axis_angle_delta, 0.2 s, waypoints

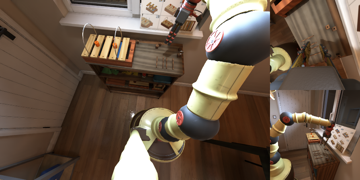R 605 23 169, -12 18 -98, 90 -40 -18, 36. Base. Camera 33 198 628, 36 4 -93, 12 -99 0

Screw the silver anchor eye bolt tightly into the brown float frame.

position: 0.5 -5.0 -1.4; rotation: -0.33 -0.31 0.89 10.8
base: 0.0 0.0 0.0
